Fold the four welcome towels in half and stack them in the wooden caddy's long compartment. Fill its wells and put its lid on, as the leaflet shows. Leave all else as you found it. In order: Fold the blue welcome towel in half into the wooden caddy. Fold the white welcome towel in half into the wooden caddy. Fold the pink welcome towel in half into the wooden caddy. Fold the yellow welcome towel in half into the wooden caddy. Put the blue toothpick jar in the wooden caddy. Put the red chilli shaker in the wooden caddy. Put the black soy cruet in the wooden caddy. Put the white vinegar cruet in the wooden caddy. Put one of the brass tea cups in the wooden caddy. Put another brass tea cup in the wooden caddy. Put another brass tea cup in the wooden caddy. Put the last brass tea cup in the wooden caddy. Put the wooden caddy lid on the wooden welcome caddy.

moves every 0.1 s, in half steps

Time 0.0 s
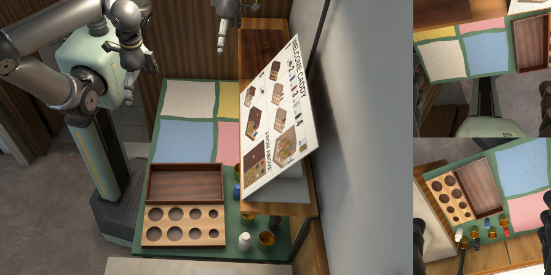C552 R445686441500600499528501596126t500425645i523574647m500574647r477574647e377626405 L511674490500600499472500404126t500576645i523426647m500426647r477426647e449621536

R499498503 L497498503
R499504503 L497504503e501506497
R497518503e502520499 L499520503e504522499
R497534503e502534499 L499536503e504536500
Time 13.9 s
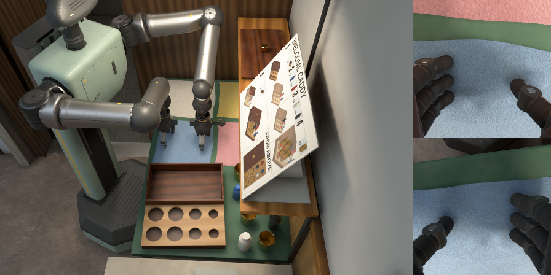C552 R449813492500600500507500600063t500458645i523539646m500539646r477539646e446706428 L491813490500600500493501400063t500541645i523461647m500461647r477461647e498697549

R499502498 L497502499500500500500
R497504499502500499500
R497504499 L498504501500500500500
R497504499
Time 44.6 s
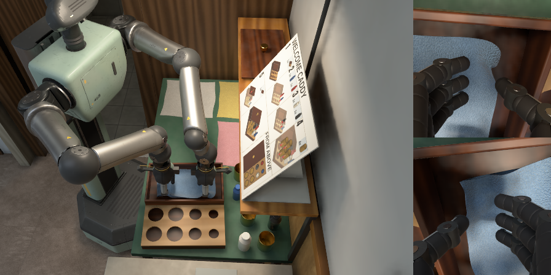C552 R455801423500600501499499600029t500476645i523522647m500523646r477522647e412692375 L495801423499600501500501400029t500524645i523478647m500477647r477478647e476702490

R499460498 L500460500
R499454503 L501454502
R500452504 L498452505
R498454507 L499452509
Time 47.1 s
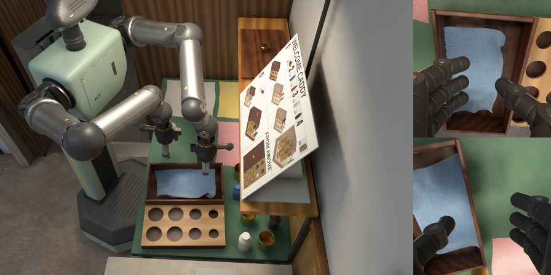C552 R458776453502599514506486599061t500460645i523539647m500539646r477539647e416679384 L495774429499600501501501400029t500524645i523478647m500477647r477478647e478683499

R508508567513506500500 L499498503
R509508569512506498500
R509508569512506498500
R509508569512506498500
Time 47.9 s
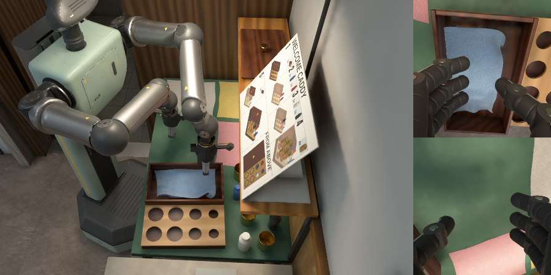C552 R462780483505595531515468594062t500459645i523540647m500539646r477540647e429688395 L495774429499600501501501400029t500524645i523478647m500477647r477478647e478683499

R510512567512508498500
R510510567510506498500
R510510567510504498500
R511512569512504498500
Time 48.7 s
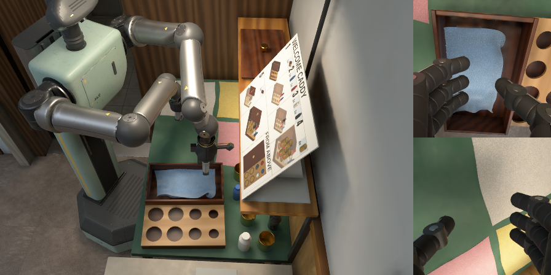C552 R468786513511589545520454586062t500459645i523540647m500539646r477540647e440700411 L495774429499600501501501400029t500524645i523478647m500477647r477478647e478683499

R513516570511504496500
R513518568511504496500
R511522564511504496500
R511524562512502498500e512536536
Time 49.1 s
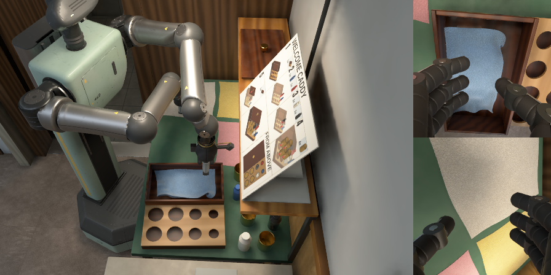C552 R471791528514584552521446581062t500459645i523540647m500539646r477540647e444708420 L495774429499600501501501400029t500524645i523478647m500477647r477478647e478683499

R509524559510502498500e511532534
R508526555509504496500e508536531 Le499502496
R506530549509504496500e505542530
R502536540e503538525
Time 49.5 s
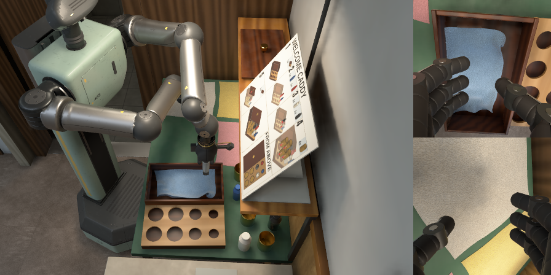C552 R473797540516580557522441577062t500459645i523540647m500539646r477540647e446715427 L495774429499600501501501400029t500524645i523478647m500477647r477478647e478683499

R499538532e502530529
R499532520e502520523
R499522513
hold
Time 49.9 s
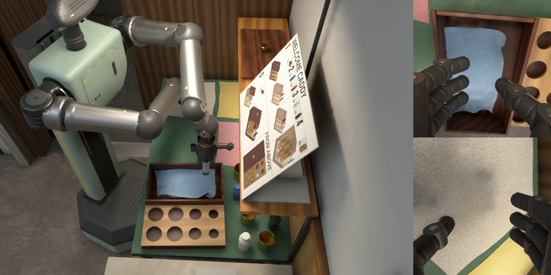C552 R473804544516580557522440577062t500459645i523540647m500539646r477540647e446720433 L495774429499600501501501400029t500524645i523478647m500477647r477478647e478683499

R498500501
hold
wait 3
R497500499
hold
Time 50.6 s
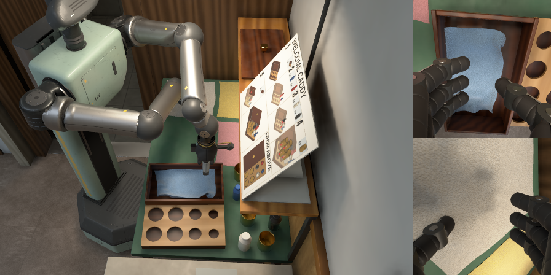C552 R473804544516580557522440577062t500459645i523540647m500539646r477540647e446721433 L495774429499600501501501400029t500524645i523478647m500477647r477478647e478683499

R497498499
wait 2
R497500499
R497506499
R498512501
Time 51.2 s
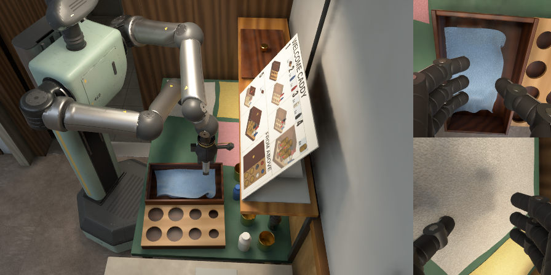C552 R473804544516580557522440577062t500459645i523540647m500539646r477540647e446721433 L495774429499600501501501400029t500524645i523478647m500477647r477478647e478683499

R498514501
R498512501
R500508500
R500504500
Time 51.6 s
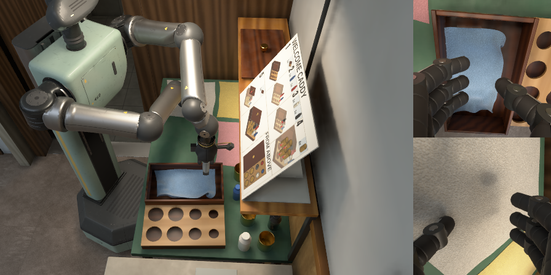C552 R473807544516580557522440577062t500459645i523540647m500539646r477540647e446723433 L495774429499600501501501400029t500524645i523478647m500477647r477478647e478683499

R497502499
R497502499
R498502501
R498504501t500499500
hold
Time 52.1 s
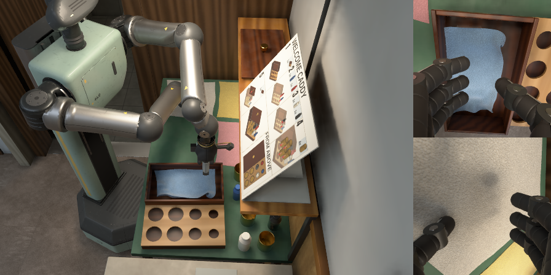C552 R473808544516580557522440577061t500460645i523540647m500539646r477540647e446723433 L495774429499600501501501400029t500524645i523478647m500477647r477478647e478683499

R498502501502500499500
Rt500498500
Rt500497500
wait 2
R497502499t500497501
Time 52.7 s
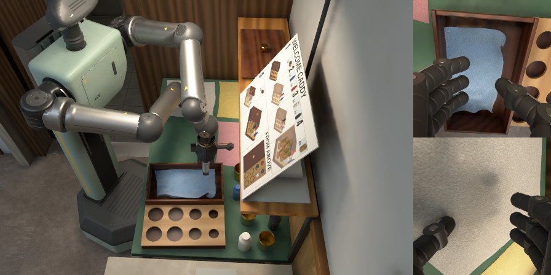C552 R473808544517580558522440577061t500460644i523540647m500539646r477540647e446724433 L495774429499600501501501400029t500524645i523478647m500477647r477478647e478683499

R499502496t500496501
R498502490
R498502484
R498502477
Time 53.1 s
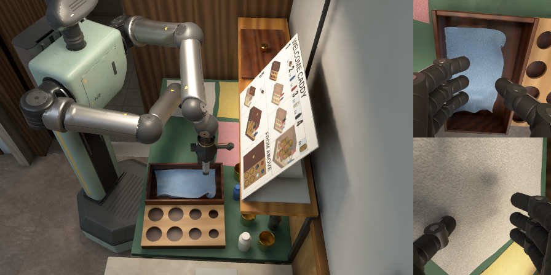C552 R473808542517580558522440577060t500461645i523540647m500539646r477540647e446724431 L495774430499600501501501400029t500524645i523478647m500477647r477478647e478683499

R496502472t500494500
R497502469
R498502471
R498502471t500494500
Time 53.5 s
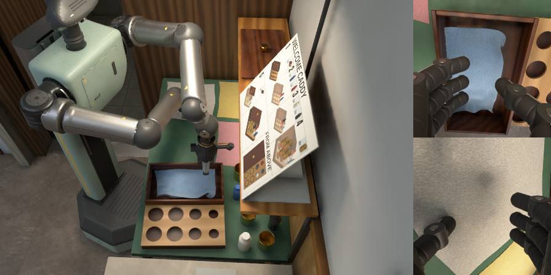C552 R473808536517580558522439576061t500461645i523540647m500539646r477540647e445724426 L495774429499600501501501400029t500524645i523478647m500477647r477478647e478683499

R496502472t500493500
R498502471
R498502471t500492500
R498504473
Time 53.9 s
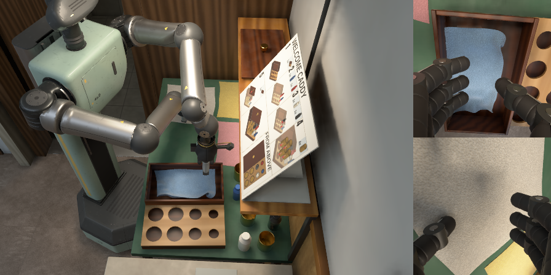C552 R473808531517580558522439576061t500460645i523540647m500539646r477540647e443723420 L495774429499600501501501400029t500524645i523478647m500477647r477478647e478683499

R497504475
R496502478t500491501
R497502482
Rt500490501
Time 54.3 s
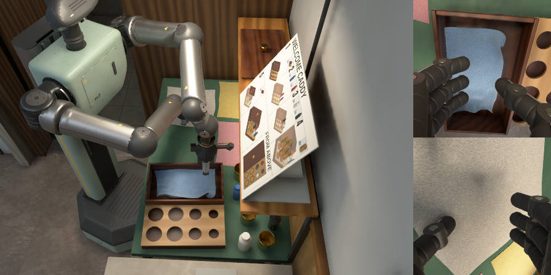C552 R472808527517580558522439576061t500460645i523540647m500539646r477540647e442723417 L495774429499600501501501400029t500524645i523478647m500477647r477478647e478683499

R500504494
hold
Rt500490500
hold
R499504492t500489500
R498504488497502499500
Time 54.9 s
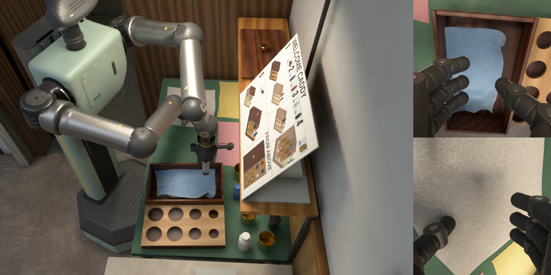C552 R473808527516580558522439576061t500460645i523540647m500539646r477540647e442723416 L495774429499600501501501400029t500524645i523478647m500477647r477478647e478683499

R497502482496502500500
R498502477494500502500t500489500
R496504474494500502500t500489500
R496504467494500500500
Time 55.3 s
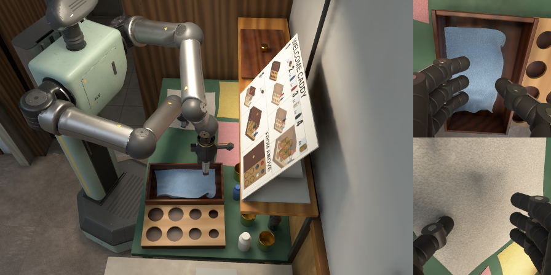C552 R473808523516581556523442578063t500458645i523540647m500539646r477540647e442722415 L495774429499600501501501400029t500524645i523478647m500477647r477478647e478683499

R497502465492500501500
R497502465493500503500
R496502465493500503500
R496502465494500502500t500493499
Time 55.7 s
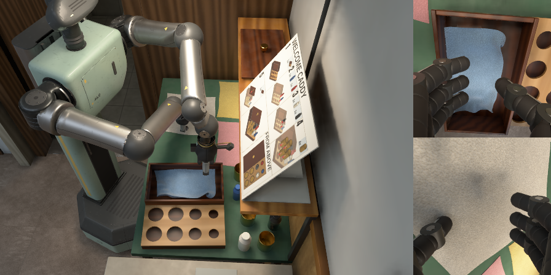C552 R472808515516584552524446581065t500456645i523540647m500539646r477540647e441719411 L495774429499600501501501400029t500524645i523478647m500477647r477478647e478683499

R496500465494500500500
R496500465492500501500
R496500467493500503500t500496500
R499500468493500503500t500499500
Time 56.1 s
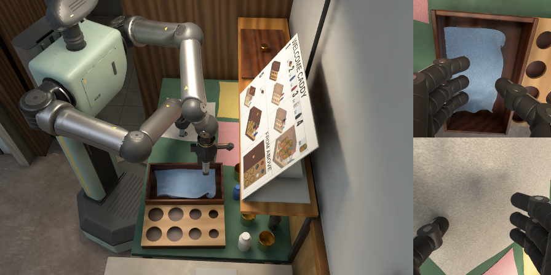C552 R472808508515587547525450583069t500453644i523540647m500539646r477540647e440717408 L495774429499600501501501400029t500524645i523478647m500477647r477478647e478683499

R497500469493500503500t500501501
R497498469493500503500t500502501
R497500469492500501500t500503501
R498502471492500501500t500504500
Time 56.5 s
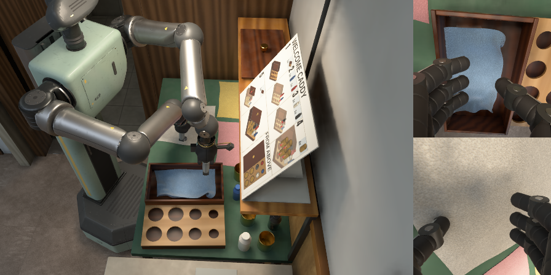C552 R472808501513590542525455586067t500454645i523540647m500539646r477540647e439714405 L495774429499600501501501400029t500524645i523478647m500477647r477478647e478683499

R497504469493500503500t500504500
R497504469493500503500t500504500
R497504469493500503500
R496504467493500503500
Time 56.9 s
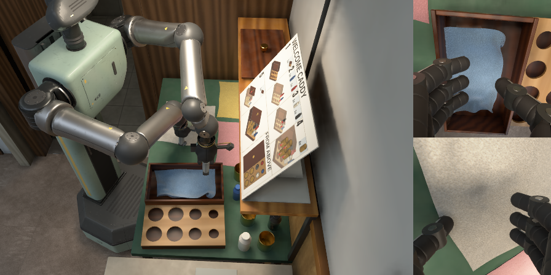C552 R472809494512592538526461588063t500459645i523540647m500539646r477540647e438712403 L495774429499600501501501400029t500524645i523478647m500477647r477478647e478683499

R496504467493500503500
R497504469492500501500
R497506469492500501500
R497504469493500503500t500498500
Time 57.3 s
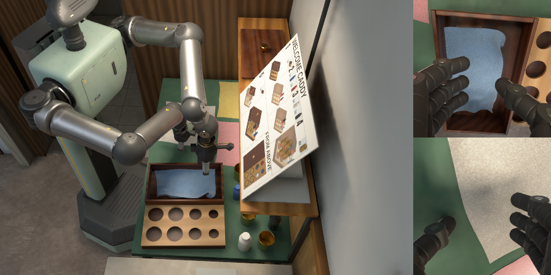C552 R471810487510594532526466590060t500461645i523540647m500539646r477540647e437711401 L495774429499600501501501400029t500524645i523478647m500477647r477478647e478683499

R498498471493500503500
R498496471493502503500t500496500
R498496473494500502500
R497496475494500502500t500499500
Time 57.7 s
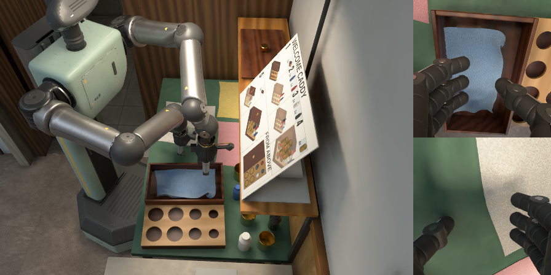C552 R471810480508596527527471592063t500459645i523540647m500539646r477540647e436709400 L495774429499600501501501400029t500524645i523478647m500477647r477478647e478683499

R497496482494500500500
R497498486
R499500492498500501500
hold
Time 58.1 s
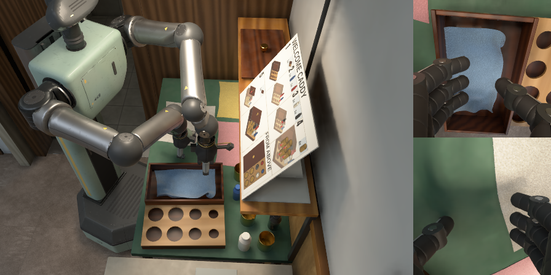C552 R471810476508597525528474593063t500458645i523540647m500539646r477540647e435707399 L495774429499600501501501400029t500524645i523478647m500477647r477478647e478683499

R498500501
hold
hold
R498494507
R499490513
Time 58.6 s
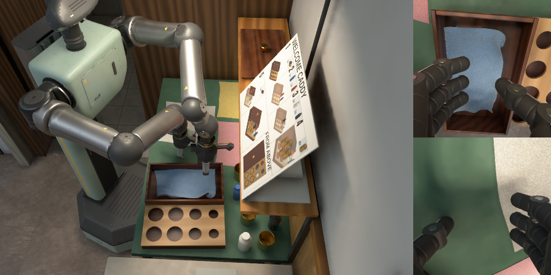C552 R471810477508597525528474593063t500458645i523540647m500539646r477540647e435707399 L495774429499600501501501400029t500524645i523478647m500477647r477478647e478683499

R498488522
R499486530
R500488540
R500494545
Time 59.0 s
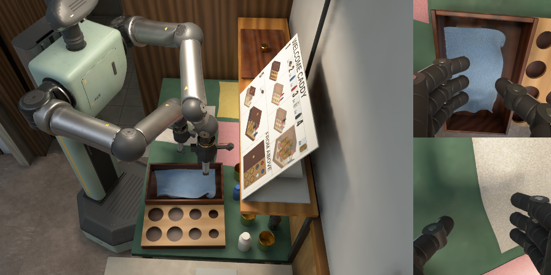C552 R471807483508597525528474593063t500458645i523540647m500539646r477540647e438707403 L495774429499600501501501400029t500524645i523478647m500477647r477478647e478683499

R498498546
R501498547
R503498548
R501498549
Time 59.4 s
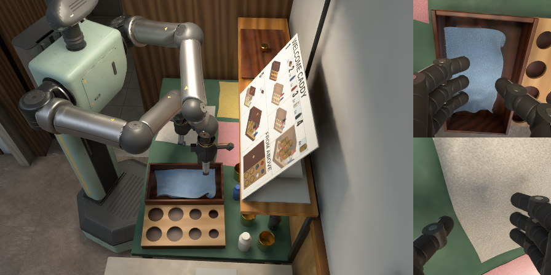C552 R471807493508597524528474593063t500458645i523540647m500539646r477540647e441708412 L495774429499600501501501400029t500524645i523478647m500477647r477478647e478683499

R501500547e514500544
R499500543
R499504537
R501510530500500500500
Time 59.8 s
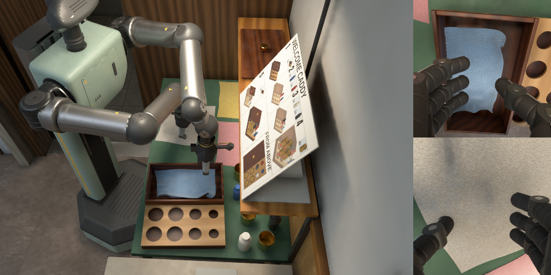C552 R472808502508597524528474593063t500458645i523540647m500539646r477540647e444709420 L495774429499600501501501400029t500524645i523478647m500477647r477478647e478683499

R500514522
R499512513
R498506507
hold
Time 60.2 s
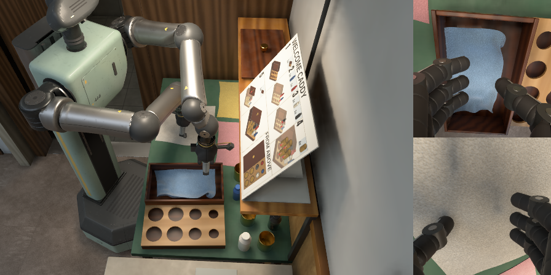C552 R472810505508597524528475593063t500458645i523540647m500539646r477540647e445711423 L495774429499600501501501400029t500524645i523478647m500477647r477478647e478683499

hold
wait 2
R497500499
R497502499
R498504501
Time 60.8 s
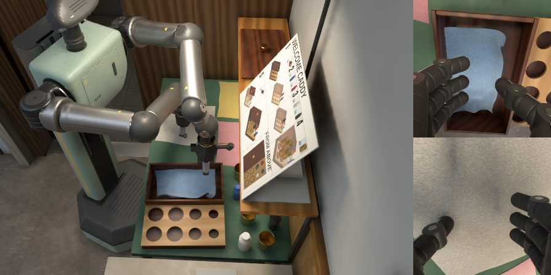C552 R472811505508597524528474593063t500458645i523540647m500539646r477540647e445711423 L495774429499600501501501400029t500524645i523478647m500477647r477478647e478683499

hold
R498504501
hold
R498502501
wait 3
